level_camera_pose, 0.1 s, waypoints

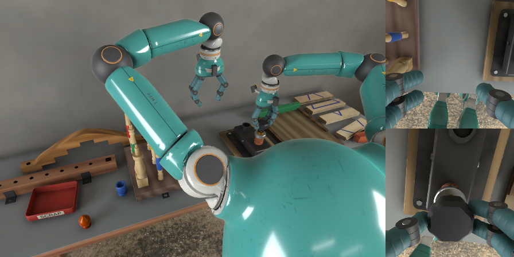R 267 584 795, 0 100 0, 83 0 56, 38, tips 0 -28 145, 12 27 146, -12 27 146. L 53 444 745, 1 100 1, 94 -1 35, 54, tips 0 36 146, 12 -35 147, -12 -35 147. Base. Camera 742, 0 61 79, 100 0 0
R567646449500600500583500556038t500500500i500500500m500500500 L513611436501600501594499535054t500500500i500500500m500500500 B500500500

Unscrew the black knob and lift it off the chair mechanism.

R567645449500600500566500575024t500525491i500481494m500479493 L513611436501600501594499534055t500501500i500499500m500499500
